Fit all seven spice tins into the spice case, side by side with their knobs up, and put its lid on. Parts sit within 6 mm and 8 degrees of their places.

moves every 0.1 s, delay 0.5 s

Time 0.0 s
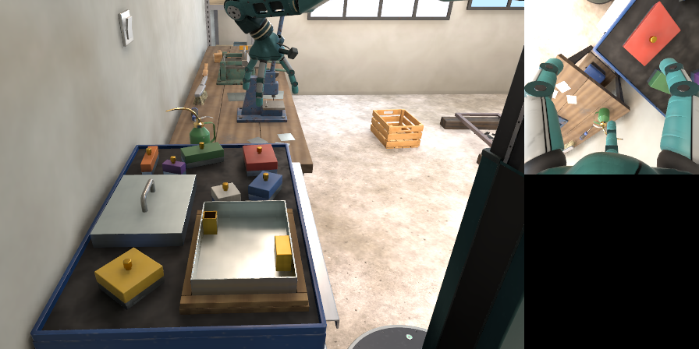C529 R506585521500600500404500473148t500416653i573542653m427542653e542509482

hold
R499501498500498500500t500506500i495497500m505497500
R497503495499494499500t500512500i490494500m510494500
R493509488497483497500t500511500i490494500m510494500
R488517478495471495500t500508500i491495500m509495500
R487517475495468495500t500506500i491495500m509495500
R492510485497480497500t500505500i491495500m509495500
Rt500506500i491495500m509495500
Rt500507500i491495500m509495500
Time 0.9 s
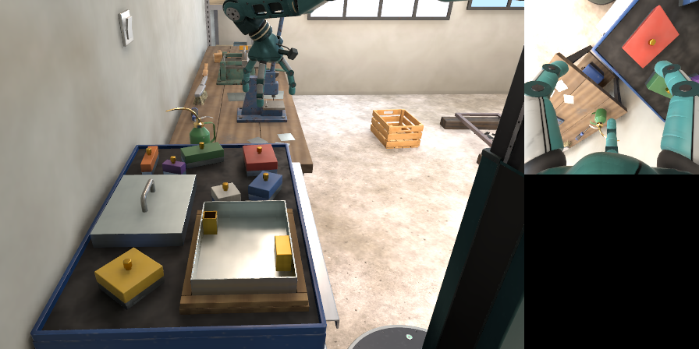C529 R505586520501600499406501466133t500425653i565537653m435537653e542510481

Rt500508500i490494500m510494500
Rt500508500i490494500m510494500
Rt500508500i490494500m510494500
Rt500508500i490494500m510494500
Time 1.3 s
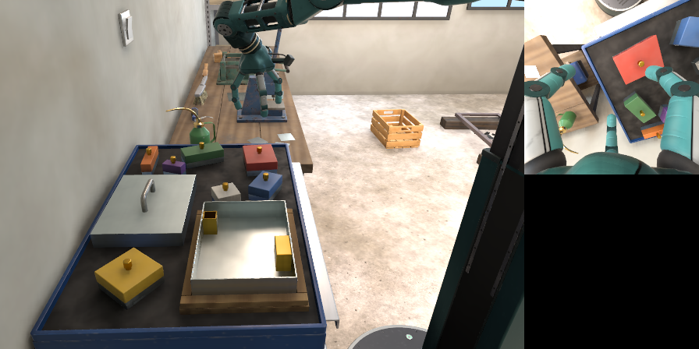C529 R502592512509599494424503435111t500433653i554531653m446531653e538513475

Rt500508500i489494500m511494500
Rt500510500i489494500m511494500
Rt500512500i489493500m511494500
Rt500512500i489493500m511493500
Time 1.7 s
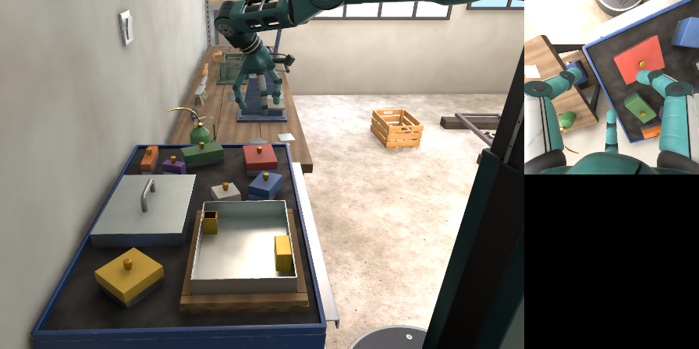C529 R502592513509599494424503435086t500443653i542524653m458524653e539514475

Rt500513499i490494499m510494499
Rt500513499i494497499m506497499
Rt500513500i497498500m503498500
Rt500502499i496498498m504498498
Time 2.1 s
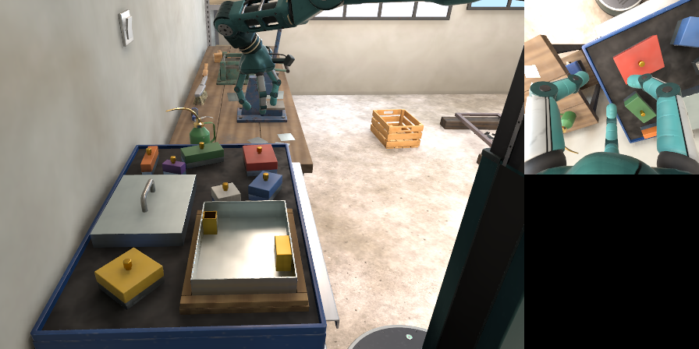C529 R502592512509599494424503435059t500455653i530517653m470517653e539514475

Rt500508496i485491493m515491493
Rt500504500i500500501m500500501
R499500499t500507499i495497498m505497498
R497501498499499501500t500496502i507504503m493504503
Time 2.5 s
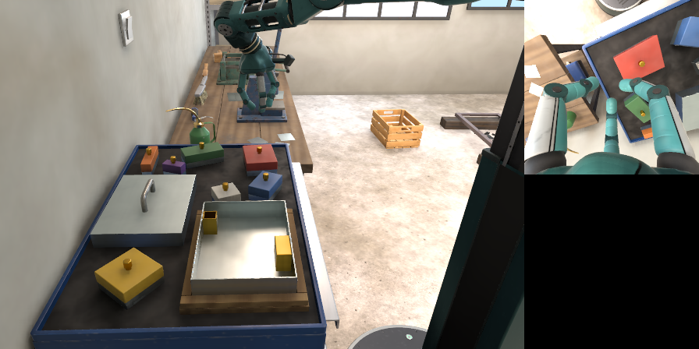C529 R502592512509599494424503435032t500472652i519511652m481511652e539514475

R496502497499497501500t500499501i503502501m497502501
R494503496498495501500i506503502m495503502
R491504495498494502500
R490506493497493502500m498501501e502517494
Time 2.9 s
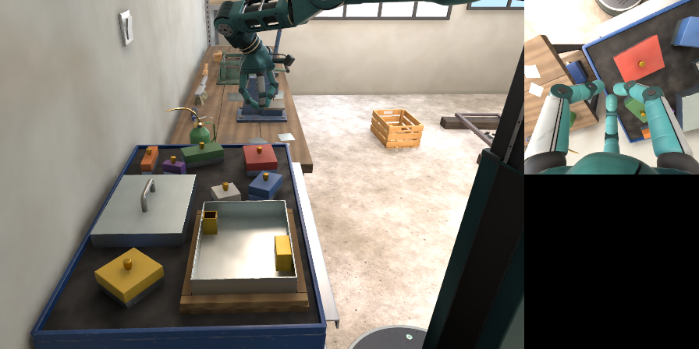C529 R502592512509599494424503435017t500479651i512507650m487507650e539514475

R489506491497491503500e501521495
R489507490497489503500e502524493
R488506489497488503500e504522492
R489507487497487503500
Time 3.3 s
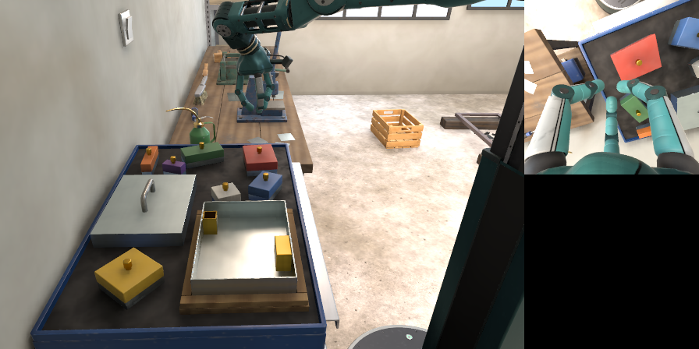C529 R499593511507599493427500431023t500479652i517510652m484509652e539516474

R490506486497486504500
R492506484497485504500
R495505483497483503500
R497504482498482503500
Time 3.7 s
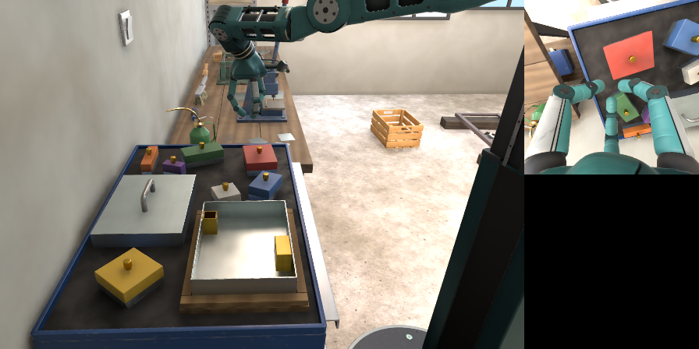C529 R495595507505599489438494421025t500479652i518510652m482510652e539524471

R500504481499482504500
R503503481499482504500
R506501481500481503500
R508500481501481503500
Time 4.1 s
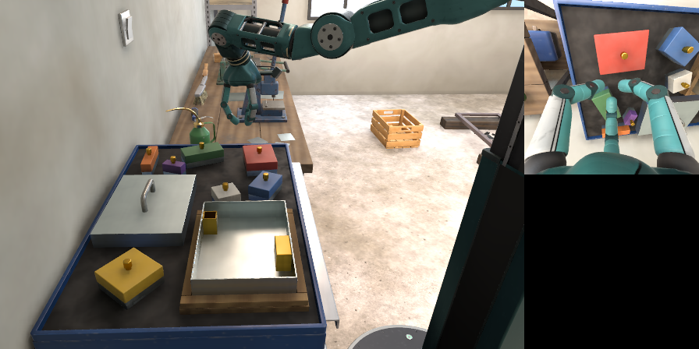C529 R490598500503599485458488410025t500479652i518510652m482510652e542536467

R511500481501482502500
R513499482502482502500
R515498484502482502500
R516497485502483502500
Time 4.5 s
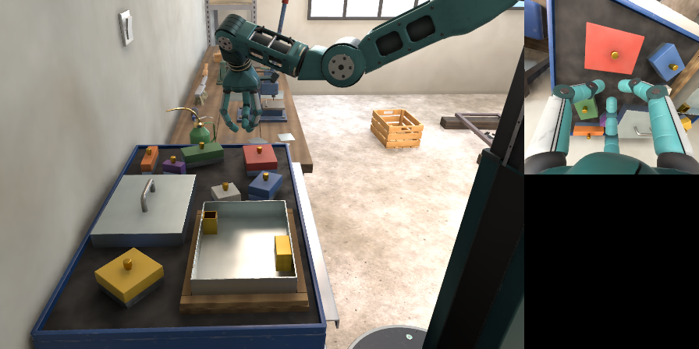C529 R491599492502599484485485402025t500479652i518510652m482510652e547550461

R517496486503485502500
R517496488504486502500
R516496489504487501500
R515496490503488501500
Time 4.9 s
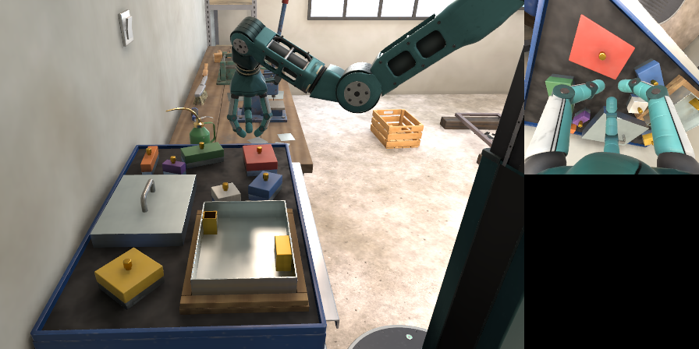C529 R496599484502599488513488402025t500479652i518510652m482510652e555561455

R514496492503490501500
R512496494503492501500
R510497495502493500500
R508498496501495500500
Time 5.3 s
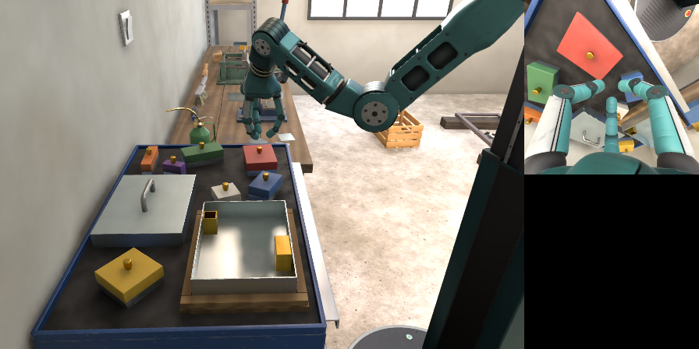C529 R503597479501600494536494407025t500479652i518510652m482510652e563570450

R505498497501497500500
hold
hold
hold
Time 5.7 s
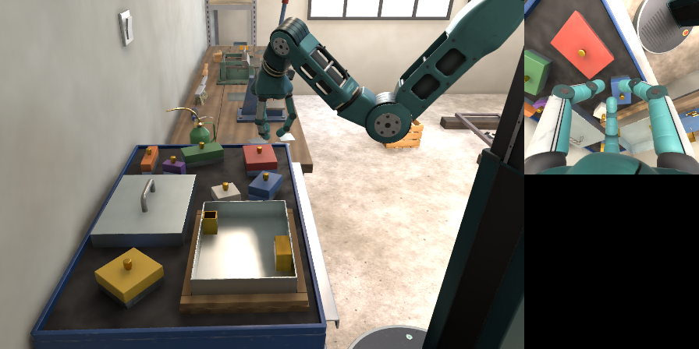C529 R509595475500600499549499413025t500479652i518510652m482510652e569575447

hold
R500500499 B500500499
R500500498500499500500 B500500498
R499500498 B500500496
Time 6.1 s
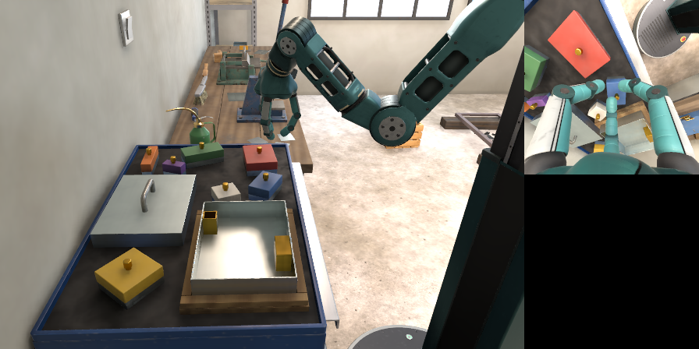C529 R511595474500600500553500415025t500479652i518510652m482510652e571577446

R499500498 B499500494
R498500498 B499500493
R498500496500499500500 B499500492
R498500495 B499500491
R497500493500498500500 B499500489
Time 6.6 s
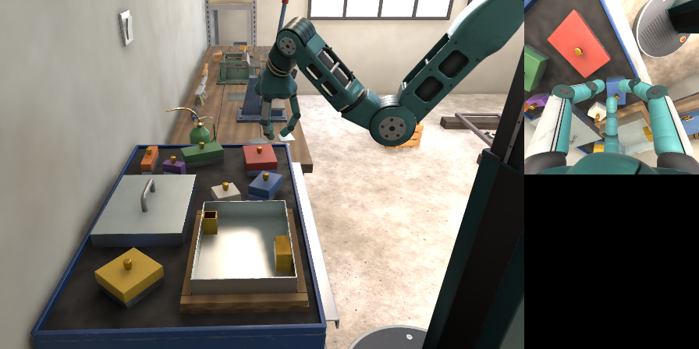C529 R511595474500600500553500415025t500479652i518510652m482510652e571576446

R497500492 B499500488
R496500491500498500500 B498500487
R496500490500498500500 B498500487
R496500489500497500500 B499500486
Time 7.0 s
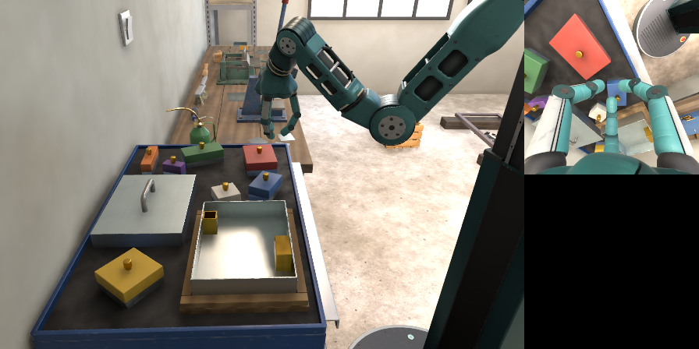C529 R511595476500600500552500415025t500479652i518510652m482510652e571576447

R495500488500497500500 B499500484
R494500487500497500500 B498500483
R494500487500497500500 B498500482
R495500486500497500500 B498500481
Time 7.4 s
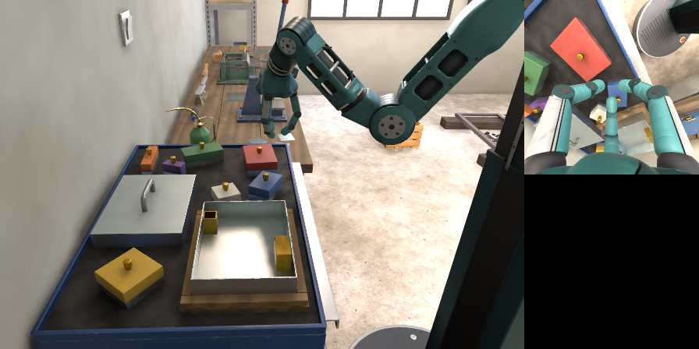C529 R512595477500600500551500414025t500479652i518510652m482510652e572576448

R494499485500497501500 B497500480
R493499484499496501500 B497500480
R493500483499496500500 B498500479
R493500482500496500500 B498500478
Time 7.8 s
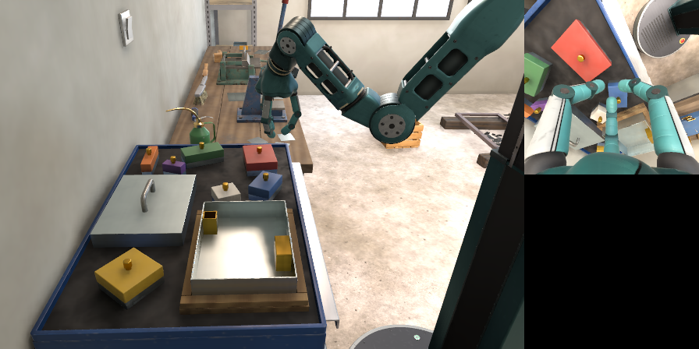C529 R512595478500600500551500414025t500479652i518510652m482510652e572576449

R492500482500496500500 B497500478
R492500481500496500500 B497500478
R492500480500496500500 B498500477
R492500481500495500500 B498500476
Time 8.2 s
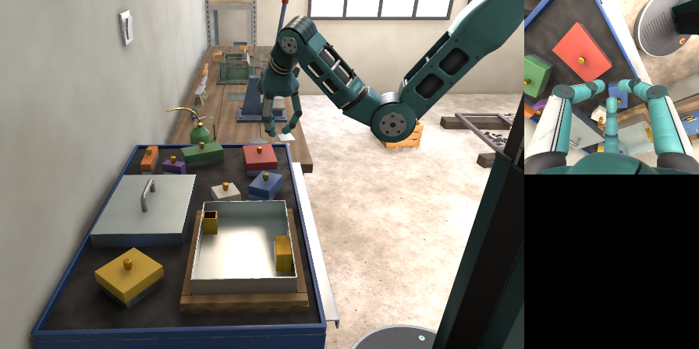C529 R512595479500600500550500414025t500479652i518510652m482510652e573576450

R492500481500495500500 B497500475
R491500480500495500500 B497500475
R491500479499496500500 B497500475
R491500478499495500500 B497500476
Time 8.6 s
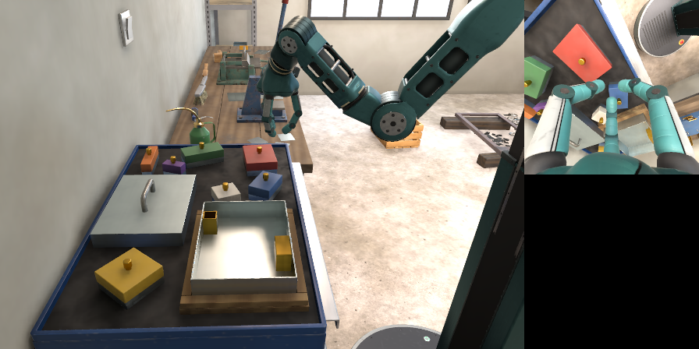C529 R512595479500600500550500413025t500479652i518510652m482510652e573576451

R491500478500495500500 B497500476
R491500479500495500500 B497500475
R492500479500495500500 B497500475
R492500479500495500500 B498500475
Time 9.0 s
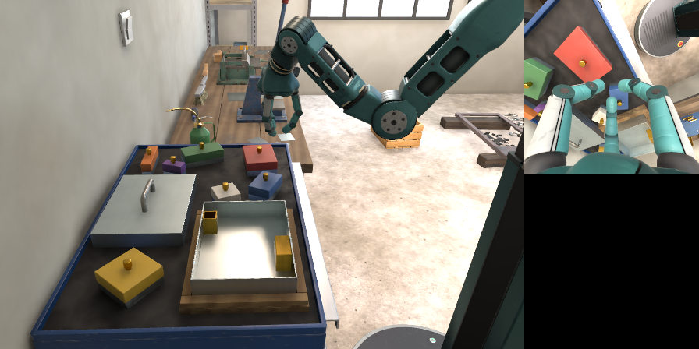C529 R512595480500600500549500413025t500479652i518510652m482510652e574575452

R491500479500495500500 B498500476
R491500479500495500500 B497500476
R491500479500496500500 B497500477
R492499479500496501500 B497500477
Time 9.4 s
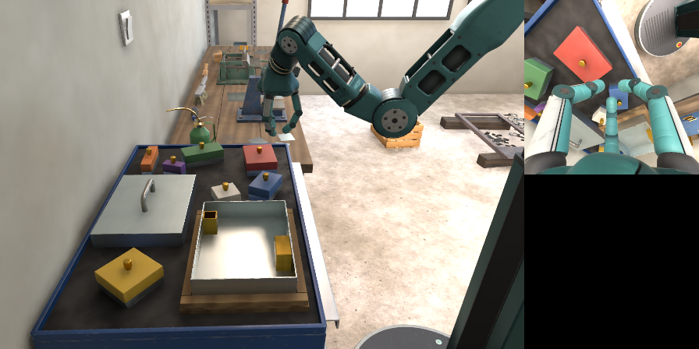C529 R512595480500600500549500413025t500479652i518510652m482510652e574575453

R492499479499495501500 B498500477
R492500480499495500500 B498500478
R492500481500496500500 B498500479
R492500481500496500500 B497500479
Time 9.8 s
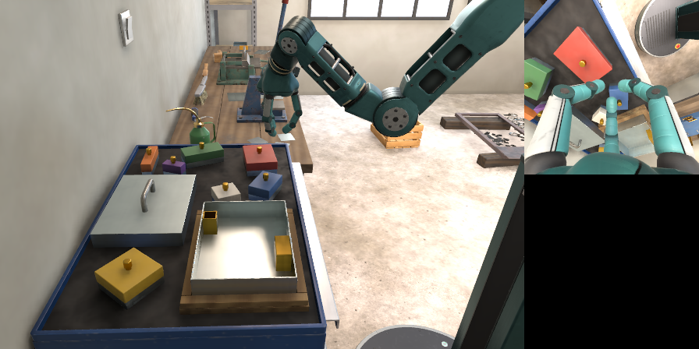C529 R512595480501600500550500413025t500479652i518510652m482510652e574574454

R492500482500496500500 B497500480
R493500482500496500500 B498500481
R494500482500496500500 B498500482
R493500483500496500500 B498500483
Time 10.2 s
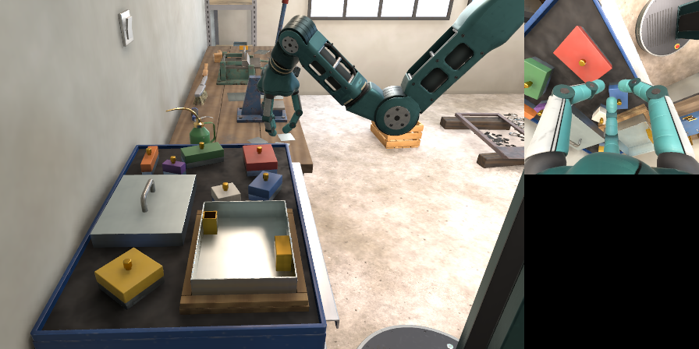C529 R512595480500600500550500413025t500479652i518510652m482510652e575574454

R493500484499496500500 B498500484
R494500486499496500500 B498500484
R495500486500497500500 B498500485
R495500487500497500500 B499500487
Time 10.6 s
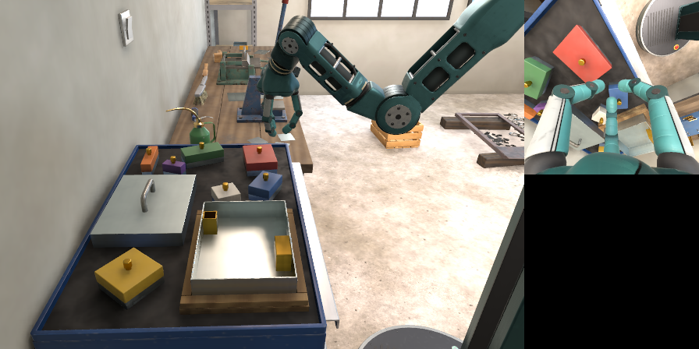C529 R512595479500600500549500413025t500479652i518510652m482510652e575573454

R495500487500497500500 B499500489
R495500488500497500500 B499500490
R495500489 B499500490
R496500491500498501500 B499500491
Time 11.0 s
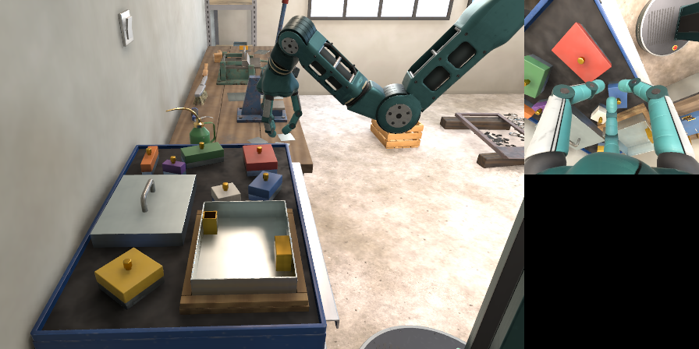C529 R512595479500600500550500414025t500479652i518510652m482510652e576573455

R497500492500498500500 B499500493
R498500492500498500500 B499500495
R498499493 B500500496
R499500495500499500500 B500500497
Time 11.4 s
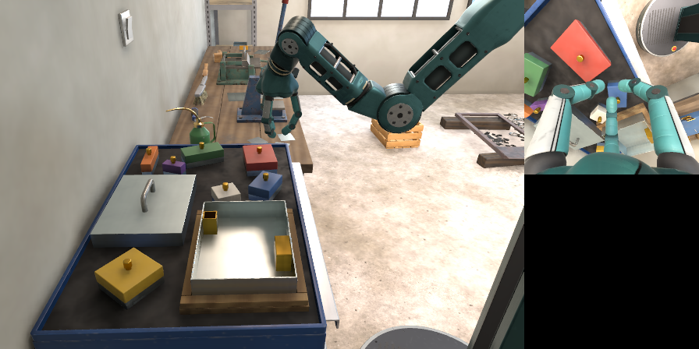C529 R512595477500600500551500414025t500479652i518510652m482510652e576573454

R498500496
R499500497500499500500
R500500498
R500500498
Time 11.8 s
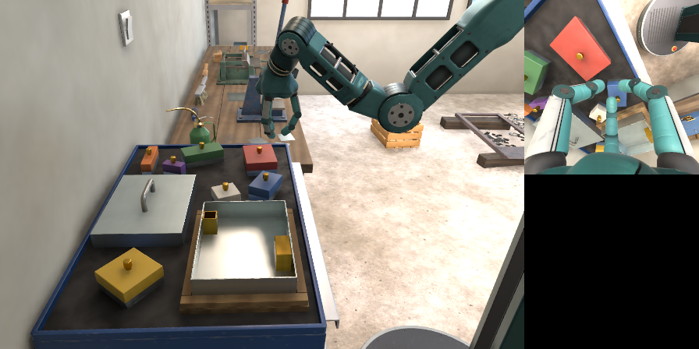C529 R512595476500600500552500414025t500479652i518510652m482510652e576572454

hold
hold
hold
R499500496500496501500
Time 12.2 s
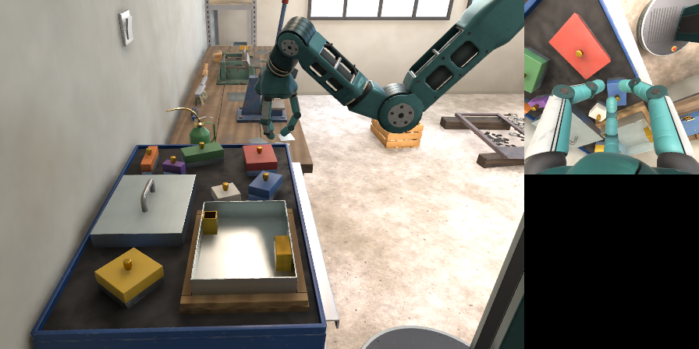C529 R511595475500600500552500415025t500479652i518510652m482510652e576572454

R497501490499489502500
R494505479496475503500
R491509469494463505500
R490517465493460505500
R490523469494463504500
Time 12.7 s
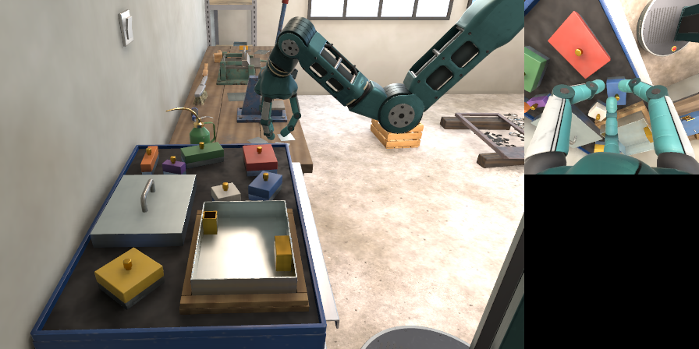C529 R511595475500600500552500415025t500479652i518510652m482510652e576572453

R493527480495476502500
R497528491497489501500
R499526498
R501523500
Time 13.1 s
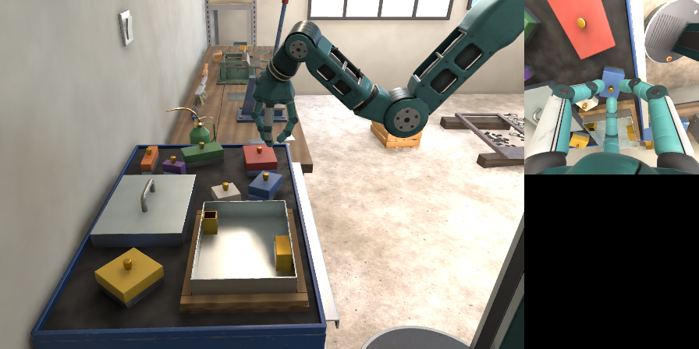C529 R508597466496600495578500438025t500479652i518510652m482510652e580575452

R501515500
R500508500
hold
hold
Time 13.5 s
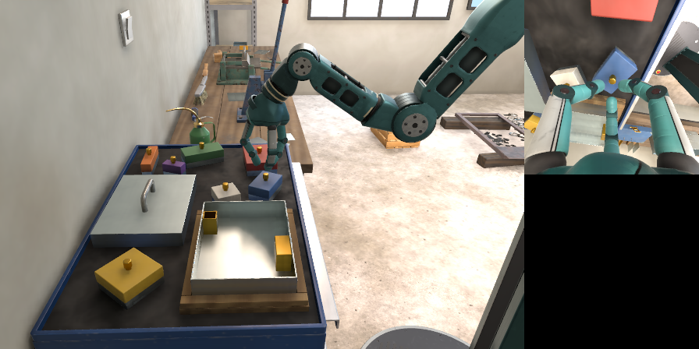C529 R505608456497599487596499471025t500479652i518510652m482510652e584577452

hold
R503492497500503501500i500500501
R508483493500509501500
R519472483500521502500
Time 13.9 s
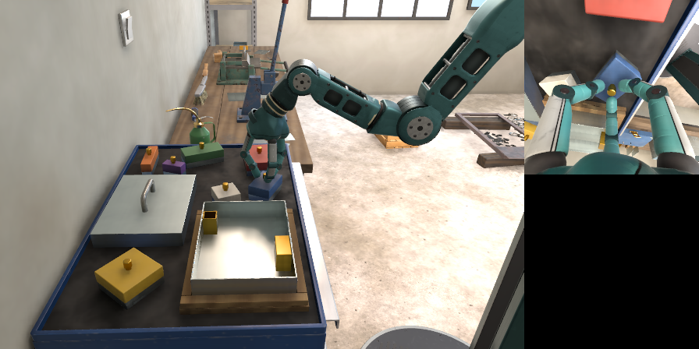C529 R505615456496599487596500471025t500479652i518510652m482510652e586579452

R530466473500533504500
R538476466501541504500
R541491464502545504500
R536502468503541503500
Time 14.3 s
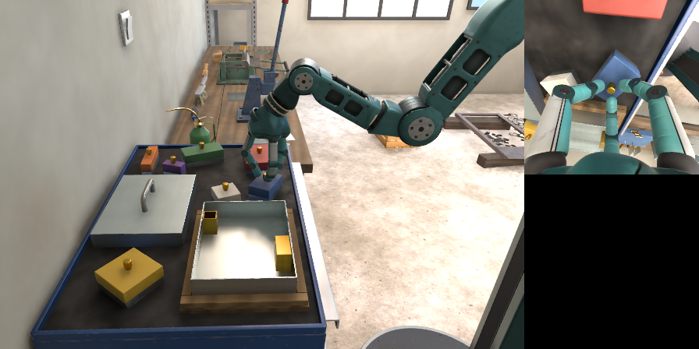C529 R506613455495599487595501468025t500479652i518510653m482510652e587579452

R528509474503533502500
R517517484502521501500
R507523493500510500500
R502524498
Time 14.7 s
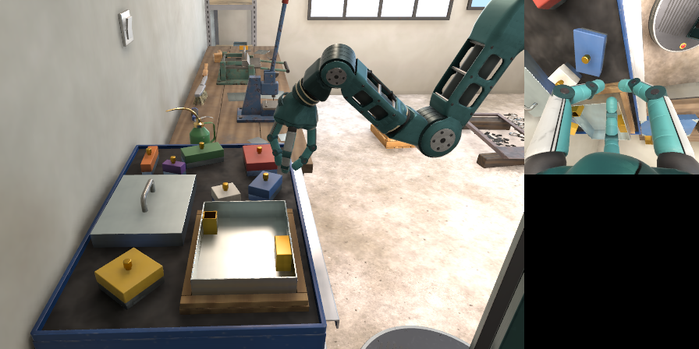C529 R519602444484598493567506426025t500479652i518510653m482510652e594582444

R501520500
R500513500
R500507500
R500503500
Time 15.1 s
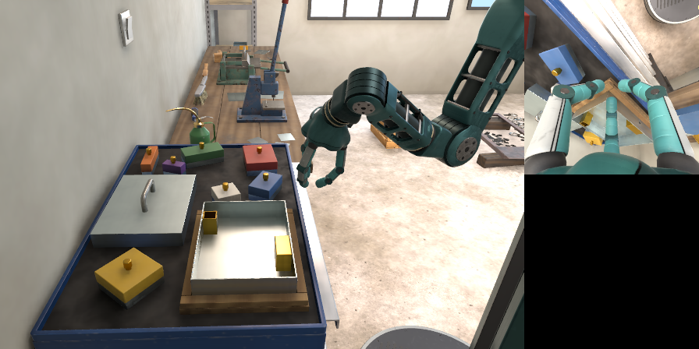C529 R530607435478598504530511405025t500479652i518510653m482510652e600584438

hold
hold
hold
R497492502500497500500
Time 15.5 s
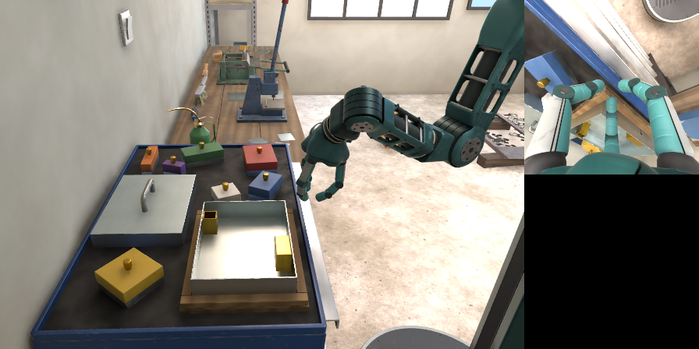C529 R530614435479598504529510405025t500479652i518510653m482510652e603585439

R493482506500492499500
R483472515498481498500
R473468524498470497500
R466476531498462496500
R463490534498458496500
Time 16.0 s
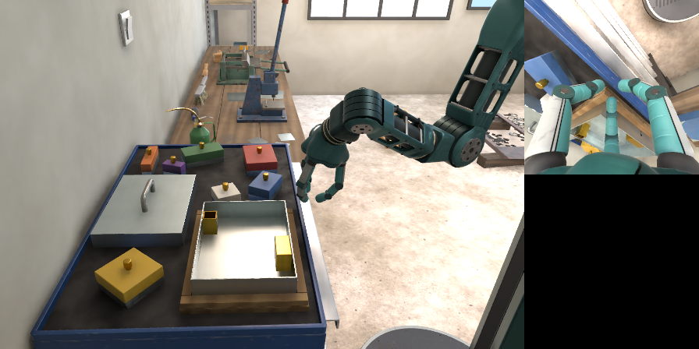C529 R530615435479598504529510405025t500479652i518510653m482510652e604585439

R465501533499460497500
R469505528499465497500
R479507518500476498500
R489507509500487500500
